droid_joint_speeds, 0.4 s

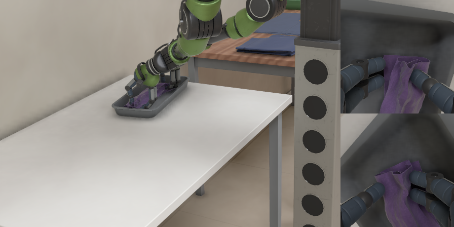R joints -4 14 55 -69 -19 -103, 664 -230 30, 38 -11 -92, -89 25 -39, 28, tips 0 -23 145, 12 22 147, -12 21 146. L joints -35 21 44 -75 -47 -81, 609 -5 29, 37 12 -92, 88 27 39, 28, tips 0 23 145, 12 -22 147, -12 -22 146. Torso joints 779. Base. Camera -695 1345 718, 61 -71 -37, -77 -63 -7

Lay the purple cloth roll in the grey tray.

[0.06, -0.09, 0.48, 1.41, -0.35, -1.44, 0.74, 0.000, 0.004, -0.001, 0.000, -0.004, 0.000, 0.000, 0.000, 0.000, 0.03, -0.16, 0.59, 0.70, -0.14, -0.77, 0.75, 0.000, -0.005, 0.001, 0.000, 0.002, 0.000, 0.000, 0.003, 0.000, 0.000, 0.000, 0.000, 0.000]
